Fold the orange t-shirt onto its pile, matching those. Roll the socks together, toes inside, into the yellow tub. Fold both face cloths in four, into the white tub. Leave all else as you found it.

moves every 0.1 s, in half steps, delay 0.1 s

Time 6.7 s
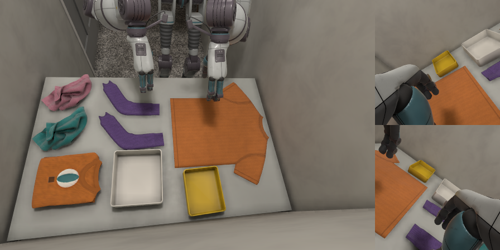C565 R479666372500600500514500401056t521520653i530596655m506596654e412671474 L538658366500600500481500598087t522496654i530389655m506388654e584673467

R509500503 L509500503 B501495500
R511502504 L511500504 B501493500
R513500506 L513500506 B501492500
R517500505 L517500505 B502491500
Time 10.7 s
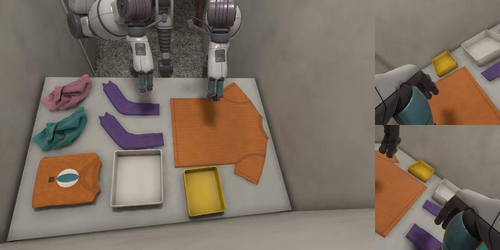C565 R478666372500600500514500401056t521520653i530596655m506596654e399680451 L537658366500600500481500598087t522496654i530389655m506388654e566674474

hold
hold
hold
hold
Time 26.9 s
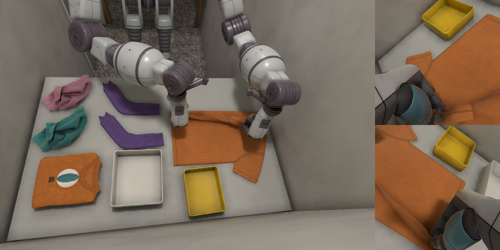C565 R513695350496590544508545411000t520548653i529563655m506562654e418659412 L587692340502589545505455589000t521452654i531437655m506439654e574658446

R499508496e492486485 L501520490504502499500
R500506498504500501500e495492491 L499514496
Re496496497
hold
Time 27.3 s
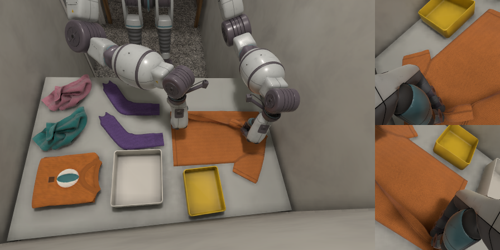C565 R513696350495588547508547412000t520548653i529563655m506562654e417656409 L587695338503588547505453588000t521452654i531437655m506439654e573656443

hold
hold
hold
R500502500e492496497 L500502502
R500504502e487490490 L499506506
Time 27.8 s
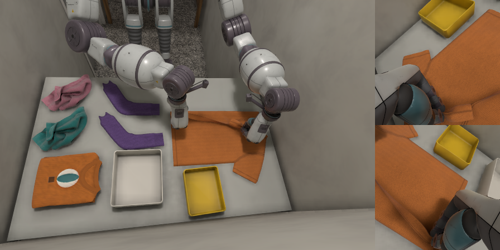C565 R513696350495588547508547412000t520548653i529563655m506562654e417656409 L587695338503588547505453588000t521452654i531437655m506439654e573657443

R500506502e484488488 L501508510
R500506502e485488490 L501508510
R498506500e485490490 L499508510
R498504500e485490490 L499506508
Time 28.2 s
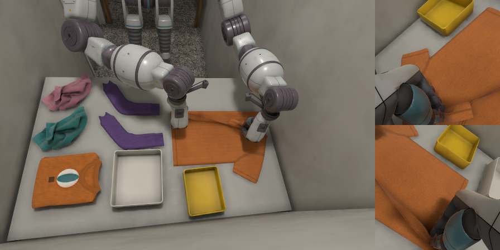C565 R513697350495588547508547412000t520548653i529563655m506562654e415654406 L587696340503588547505453588000t521452654i531437655m506439654e574658445

Re491494495 L499506506
hold
R502498500
hold
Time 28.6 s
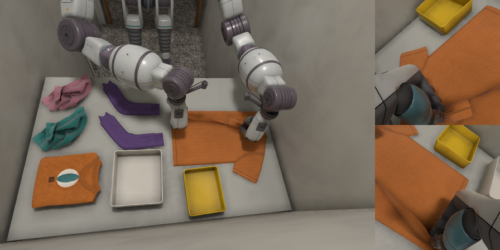C565 R513698350495588547508547412000t520548653i529563655m506562654e413652405 L587697341503588547505453588000t521452654i531437655m506439654e574658446

hold
hold
hold
R500500498 L500500500
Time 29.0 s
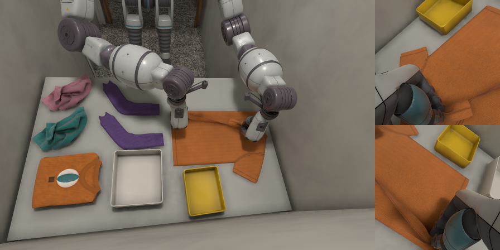C565 R513698350495588547508547412000t520548653i529563655m506562654e414652405 L587697341503588547505453588000t521452654i531437655m506439654e574658446

hold
R500498500
hold
hold
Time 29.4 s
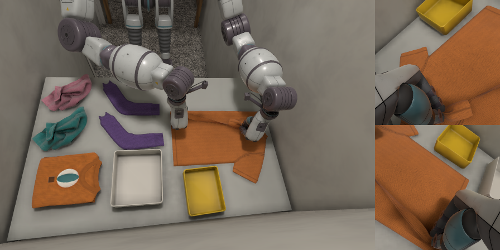C565 R513698350495588547508547412000t520548653i529563655m506562654e414652405 L587697341503588547505453588000t521452654i531437655m506439654e574658446

hold
Rt504525490i499483493m500495497 Lt504474490i498517493m500504497
Rt503508496i500498498m500506500e491490491 Lt502491496i499501499m500492500
Rt502489500i502514501m500512500 L500498500t501512499i500484500m500481501
Rt503482500i503520500m500517500 Lt502519500i500478501m500476502
Rt502481501i501518501m500515501 Lt502520500i500477498m500483501
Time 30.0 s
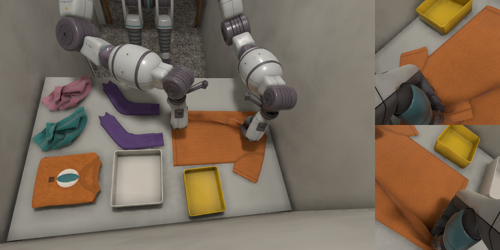C565 R513698350495588547508547412000t520548652i529567655m506568653e413651404 L587697341503588547505453588001t520454653i530434656m506430653e574658446

Rt500490500i500511499m500511501 Lt500510500i500488499m500492500
Rt500498500i500503499 Lt500502500
hold
hold
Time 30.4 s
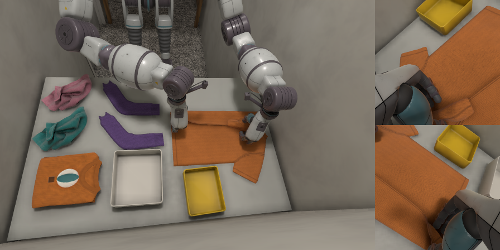C565 R513698350495588547508547412034t521530653i530585654m506584654e413651404 L587697341503588547505453588038t521472653i530413654m506414654e574658446

hold
Re495494495
Re490488488
R500498498
hold
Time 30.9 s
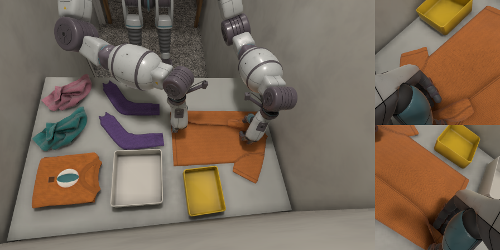C565 R513698350495588547508547412033t522531653i530585654m506585654e412650403 L587697341503588547505453588038t522471653i530413654m506413654e574658446

hold
L500498500
hold
R500498500
hold
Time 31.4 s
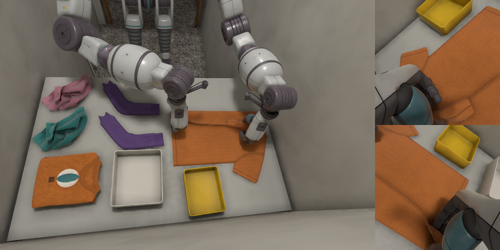C565 R513698350495588547508547412033t522531653i530585654m506585654e412649402 L587697341503588547505453588038t522471653i530413654m506413654e574658446

hold
L500498500
hold
hold
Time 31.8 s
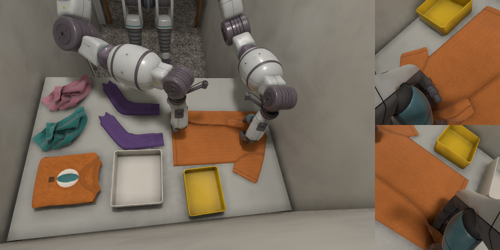C565 R513697350495588547508547412033t522531653i530585654m506585654e412649402 L587696341503588547505453588038t522471653i530413654m506413654e574658446

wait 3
L500502500
R500502502
hold
hold
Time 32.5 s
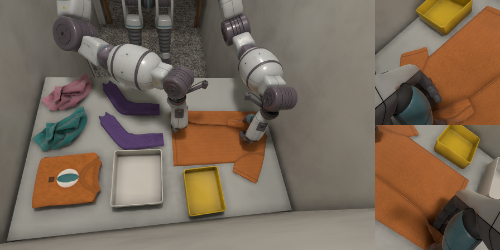C565 R513698350495588547508547412033t522531653i530585654m506585654e412649402 L587697341503588547505453588038t522471653i530413654m506413654e574658446

hold
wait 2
R500498502496500499500 L499498504496500499500
R498496502492500499500 L497496508492498501500
R497496504488502498500 L496496512490498501500
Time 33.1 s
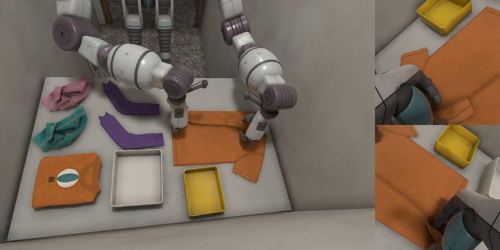C565 R513697350495588546508547412033t522531653i530585654m506585654e411650402 L587696341503589546505454589038t522471653i530413654m506413654e574659447

R499494504488502498500 L496494512490498501500
R499496504488500498500 L497496510488498498500
R497496504488500498500 L495498509488496500500
R495498503488500500500 L494500511488496500500
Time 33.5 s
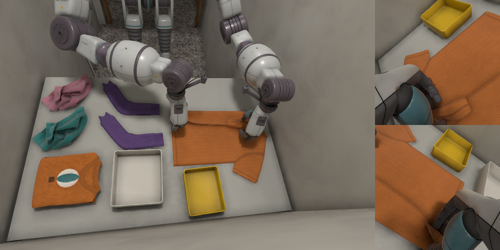C565 R513697351497592539508539408033t522531653i530585654m506585654e408651404 L586695343502592539504461592038t522471653i530413654m506413654e574662452

R497496504488500500500 L494496511488496500500
R499496506486502500500 L494496511486498500500
R497498506484502498500e481502505 L494498511486498500500
R497500506484502498500 L496498512484496500500
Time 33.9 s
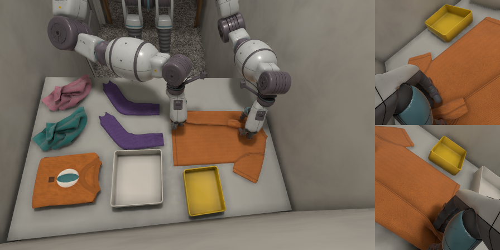C565 R512696351497596529507529405033t522531653i530585654m506585654e406652405 L585695345501596529502471596038t522471653i530413654m506413654e572666459

R495498503484500500500 L494498511482496499500
R497498506482500499500 L494500511482496501500
R497498506480500499500 L494500511480494501500
R497498506478502497500 L494498511478494499500
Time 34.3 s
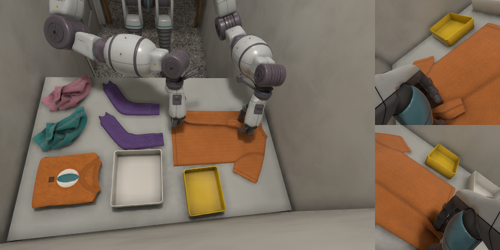C565 R511696352498599517507517402033t522531653i530585654m506585654e402653406 L583695347500599517499483599038t522471653i530413654m506413654e571670468

R497500506478502499500 L494500511478494499500
R497502506476500499500 L495502507478494501500
R497502506474498498500 L495506505476494501500
R495508505474498498500 L495512503474496498500
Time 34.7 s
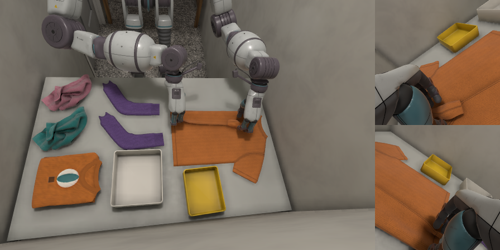C565 R511696352500600500507500400033t522531653i530585654m506585654e398654409 L582695348500600501494499600038t522471653i530413654m506413654e567675477

R495510505474496498500e476506513 L493516503474496496500
R497510504476496499500e478504511 L496516501476496497500
R498506502480496497500e482502510 L496512497478496499500
R499506494488498498500 L498506484
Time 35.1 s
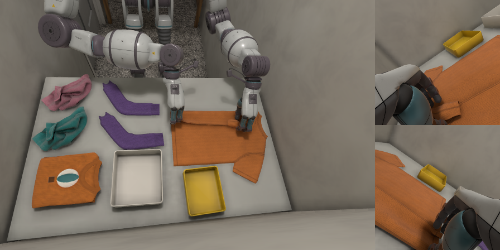C565 R510697352501599485508484402033t522531653i530585654m506585654e394656412 L581697348502599485492515599038t522471653i530413654m506413654e561679487

R498504484 L500504470
R502504474 L505500454
R503504468 L506502446
R505502466 L506500444
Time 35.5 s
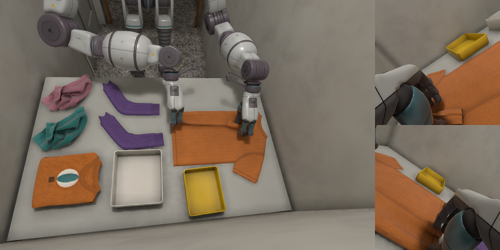C565 R510698348502598479509479403033t522531653i530585654m506585654e393656412 L582698340502598480491520597038t522471653i530413654m506413654e559679485

R503500468 L506500446
R502498470 L505500452
R502500472e506490487 L503500454e494490457
R504500472e506490485 L502498456e492490458
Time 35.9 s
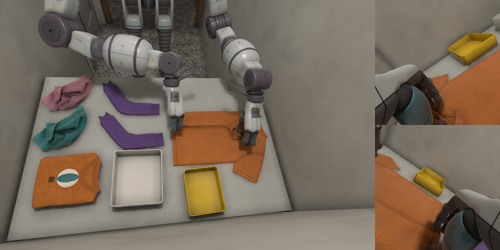C565 R511698342502598480509479403033t522531653i530585654m506585654e395655410 L583698330502598480491520598038t522471653i530413654m506413654e560677475

R502500472 L504500456
R502500472 L506500460
R504498472 L503498462
R504498472502500500500 L505496468500502500500
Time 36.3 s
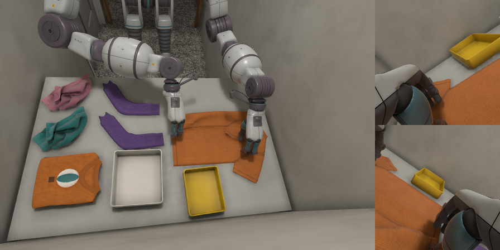C565 R511698336502598480509479403033t522531653i530585654m506585654e396653408 L584698321502598480491520598038t522471653i530413654m506413654e560674466

R502496472504500501500 L504496470504504499500
R502492472506500501500 L506492473506504499500
R502490474506500501500 L504488472506504501500
R502488474506500501500e509482481 L506486475506504501500
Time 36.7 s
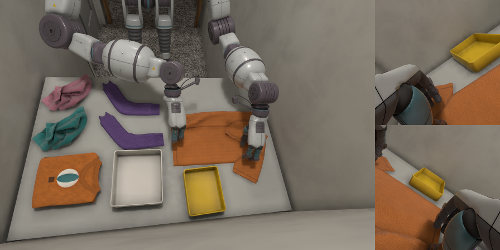C565 R512697331501598483509483402033t522531653i530585654m506585654e399651406 L585697315502598483493517598038t522471653i530413654m506413654e561671459

R503486476506500499500 L505486479506504501500
R503482476506500499500 L503484480506504501500
R503484480506500501500 L503484482
R503484482504500501500 L503482482504502501500
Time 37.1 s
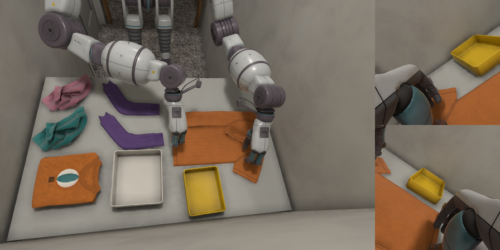C565 R513694326501599487509486401033t522531653i530585654m506585654e401648402 L585694311501599487496513599038t522471653i530413654m506413654e563667452

R503482480504500501500 L504484484504502501500
R501484482504500501500 L504484484504502499500
R503484482504500501500 L504486486504502499500
R502488486504500501500 L504484488504502501500
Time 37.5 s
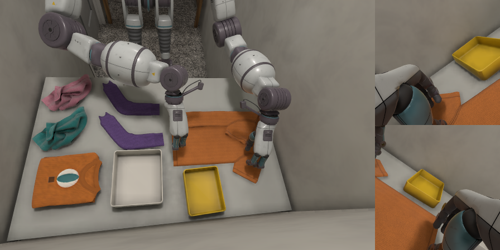C565 R513691323501599490509490401033t522531653i530585654m506585654e403646400 L586691308500599490497511599038t522471653i530413654m506413654e565663447

R502486484 L503484490504502501500
R500486484502500500500 L503486490504504501500
R502486486504500501500 L503486490
R501490492
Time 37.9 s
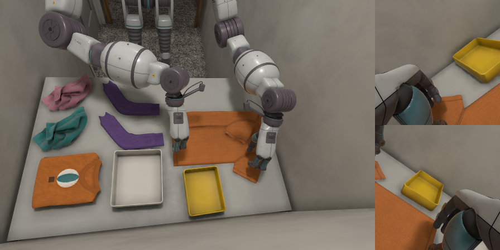C565 R513688319500600492510492401033t522531653i530585654m506585654e404644398 L587688305500600493499507600038t522471653i530413654m506413654e566660443

hold
hold
L500498500
hold
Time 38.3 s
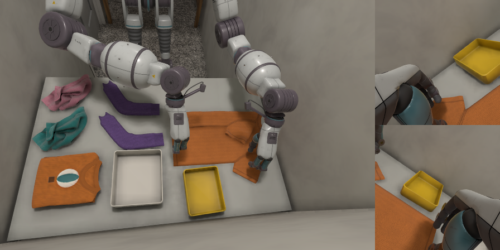C565 R514687319500600493510493401033t522531653i530585654m506585654e405643397 L587687305500600493499507600038t522471653i530413654m506413654e567659442

hold
R499502490 L506502489502502500500
R499502478502502500500e507490491 L511502479502506500500
R499506467504504499500e512486488 L517504468504508501500
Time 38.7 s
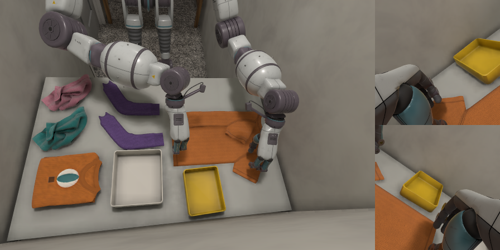C565 R513687317500600493509493401033t522531653i530585654m506585654e405643397 L588687304500600493500507600038t522471653i530413654m506413654e567659441

R498510461504504499500 L517512464504510499500
R498516459504504501500 L518516458504514499500
R498520459506504501500 L518520460506516499500
R499526465506504501500 L515524468506516501500
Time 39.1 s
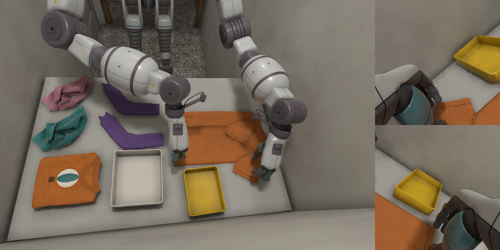C565 R513690310500600497507497400033t522531653i530585654m506585654e409640395 L591690296500600497509503600038t522471653i530413654m506413654e569651433

R500528472504504501500 L510530475504514501500
R501530480502502500500 L504532484502508500500
R502530486 L501530490
R499528492 L501526496
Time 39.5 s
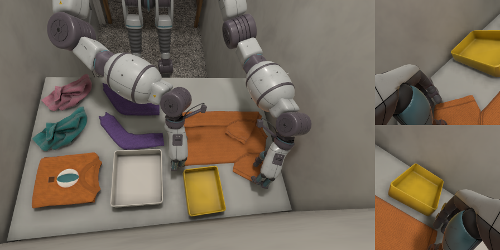C565 R513695305500600500505500400033t522531653i530585654m506585654e414640394 L593695292499600500517500599038t522471653i530413654m506413654e569642424

R500524498 L500524498
R500512500
L500504500
hold
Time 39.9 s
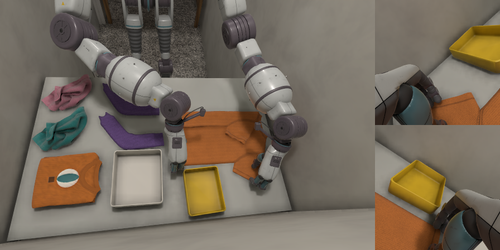C565 R513700304500600500505500400033t522531653i530585654m506585654e415641395 L593700291500600500517500599038t522471653i530413654m506413654e569642423

R500502500
L500502500
R502504500 L500504498
R506506501 L498506498
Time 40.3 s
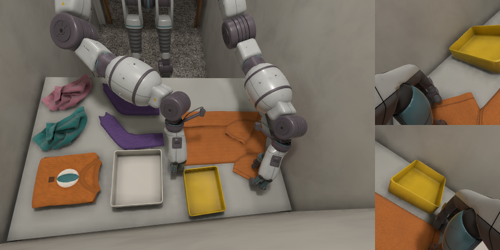C565 R513700304500600500505500400033t522531653i530585654m506585654e415641395 L593700291500600500517500599038t522471653i530413654m506413654e569642424

R506508501 L498506498
R506506501 L498506498
R504504501 L500504498
hold
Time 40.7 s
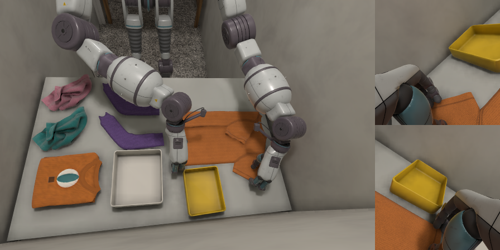C565 R514701304500600500505500400033t521531653i530585654m506585654e416641395 L593701291500600500517500599038t522471653i530413654m506413654e568642423

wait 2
R500502502t500504500i500497500m500497500 L500500500t500496500i500503500m500504500
R499502504t500506500i500496500m500495500 L502500502t500494500i500505500m500505500
R499502504i500496500m500495500 L501500504m500505500
R499502504t501504500i500496500m500495500 L501500504t500496500i500505500m500505500
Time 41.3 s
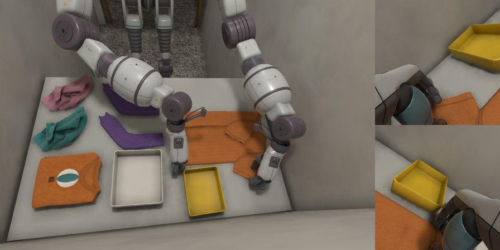C565 R515701304500600500505500400028t521534653i530582654m506582654e417642395 L593701291500600500517500599031t522468653i530416655m506417655e568642423

Rt501504500i500496500m500495500 L501500504t500496500i500505500m500505500
R499502504i500496500m500495500e496496497 Li500505500m500505500
Rt500504500i500496500m500495500 L501500504t500496500i500505500m500505500
R499502504t500504500i500496500m500495500 Lt499496500i500505500m500505500
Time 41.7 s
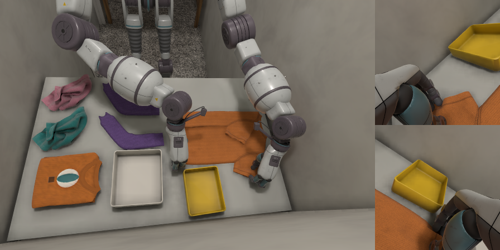C565 R515701305500600500505500400017t521539653i530577654m506576654e416641395 L593701292500600500517500599020t522463653i530422655m506423655e569643424

R499504504t500504500i500496500m500495500 L499502504t499496500i500505500m500505500
R499502504t500504500i500495500m500495500 L499500504t500496500i500505500m500505500
R499502504t500504500i500495500m500495500 L501500504t500495500i500505500m500505500
Rt500504500i500495500m500495500 L502500502t500495500i500506500m500505500
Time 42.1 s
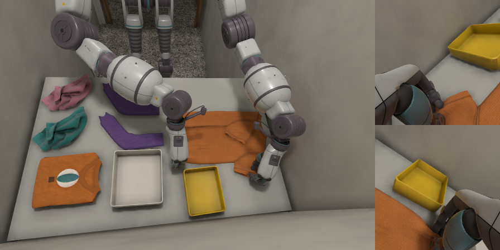C565 R515701306500600500505500400008t521543653i530573655m506570655e415641395 L593701292500600500517500599011t521459653i530427655m506428655e569643425

R499504504t500505500i500495500m500495500 L502500502t500495500i500506500m500506500
Rt500505500i500494500m500495500 Lt500495500i500506500m500506500
Rt500506500i500494500m500495500 L502500502t500495500i500506499m500506500
R500504500t500507499i500493499 Lt500494500i500506499
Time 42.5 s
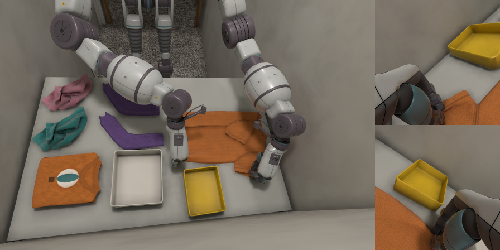C565 R515701307500600500505500400000t521547654i530567655m506564655e415642396 L594701293500600500517500599000t521453653i530434655m506435655e569644426

Rt501509498i500493498m500496498 Lt500493499
Rt502520493i499486495m501493496 Lt501492498i500507498m500502499
Rt503530488i498480491m501490494 Lt502482494i499512496m501505497
Rt504532487i498479491m501490495 Lt504473489i499517493m501508495
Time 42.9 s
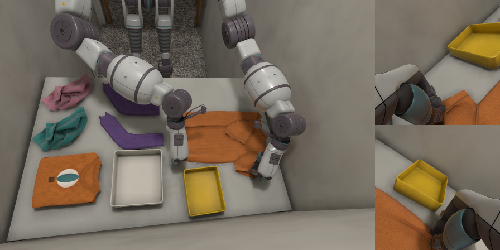C565 R515701307500600500505500400000t521547655i530565656m506562655e415642396 L594701294500600500517500599000t521450654i530438655m506439655e569644426

Rm501490495 Lt504471488i498519492m501509495
Ri492486493 Li496517492
Li494513493
Rt504531487
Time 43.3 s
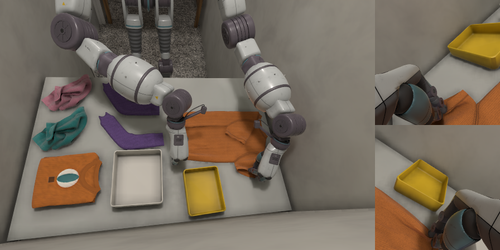C565 R515701307500600500505500400000t521548654i536559654m506562655e415642396 L594701294500600500517500599000t519447653i533442654m506440654e569644426

Ri492487494 Li497516492
R498500500 L500496502
R498496502 L499490504498498500500
R497492504498500500500 L499482506498496500500i496516493
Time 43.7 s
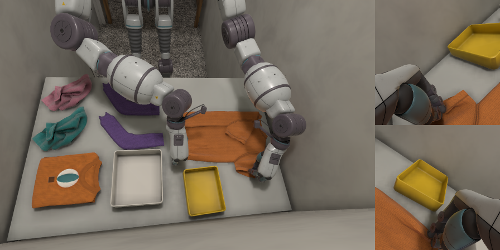C565 R515701307500600500505500400000t521548654i536558654m507562655e415642396 L594701294500600500517500599000t519446653i532440654m506440655e569644426

R499486506496500499500 L499476508498494500500
R499482508496498499500 L499472510498494500500
R499482508 L498474512498494500500t506475489i499518492
R499486506498498500500 L499480510498494502500i499519492
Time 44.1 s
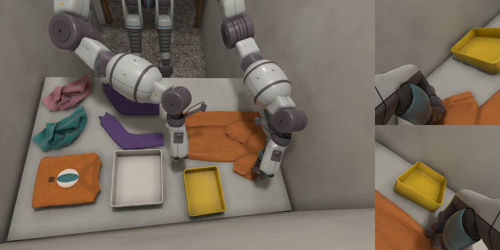C565 R514698308500600498505498400000t521548654i536559654m507562655e413642396 L594696295500600498513502599000t518446653i529439654m506439655e570647429

R501488504 L499486506498496502500
L500490502t503502500i500496500m500497499
hold
Lt502503500i499495500m499496500
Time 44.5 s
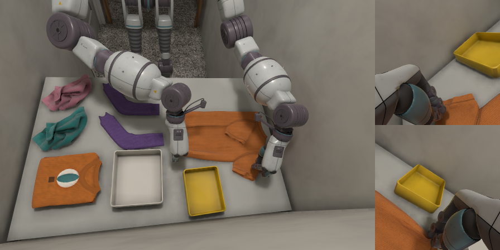C565 R514696309500600497506497400000t521548654i536559654m507562655e412642396 L593693296500600496510504599000t519447653i532440654m506439655e570649432

Lt502495498i500503499m499500500
Lt502495498i500504499m500501500
L500502500t501501499i500498500m500497500
L500504498t501515501i501485501m500483502
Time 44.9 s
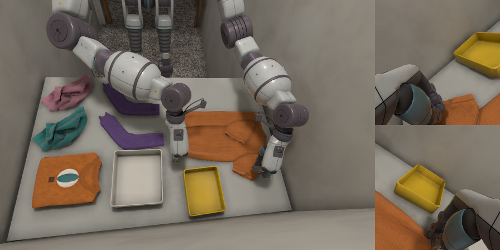C565 R514696309500600497506497400000t521548654i536559654m507562655e412642396 L593692296500600497510503599000t519447652i531436655m505436654e570649432

Lt501524501i502477501m500480501
L499504496502502500500t501525501i500479500m501479500
L499504496502504498500i499486499
L501506494502506498500t500506500
